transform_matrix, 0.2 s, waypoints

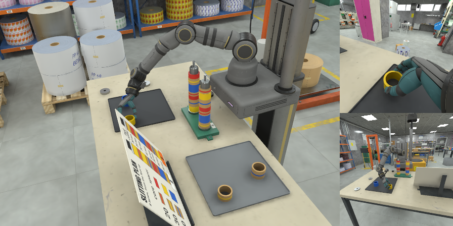R 595 -81 812, -4 64 -77, 100 6 0, 43, tips 13 11 104, 18 66 105, 3 67 105. Base. Camera 763 1042 1646, -25 -77 -59, -94 35 -5
matrix: -0.043 0.998 -0.037 0.595 0.769 0.057 0.637 -0.081 0.638 -0.002 -0.770 0.812; gripper: 0.043; thumb: 0.013 0.011 0.104; index: 0.018 0.066 0.105; middle: 0.003 0.067 0.105
base: 0.000 0.000 0.000

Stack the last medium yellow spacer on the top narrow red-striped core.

matrix: -0.050 0.998 -0.042 0.592 0.765 0.065 0.640 -0.080 0.642 -0.001 -0.767 0.834; gripper: 0.028; thumb: 0.014 0.032 0.101; index: 0.017 0.054 0.103; middle: 0.004 0.058 0.103
